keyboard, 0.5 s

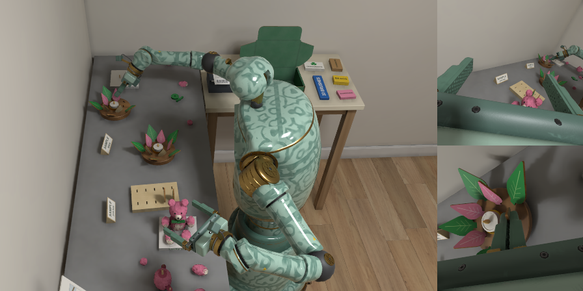R -358 1307 1666, -57 77 -30, -3 34 94, 2. L -30 1071 820, -79 8 61, 61 -5 79, 110. Base. Camera 1363, 5 69 72, 100 -7 0

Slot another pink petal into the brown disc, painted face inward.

R> a14 f2 s1 k1 q17 x2
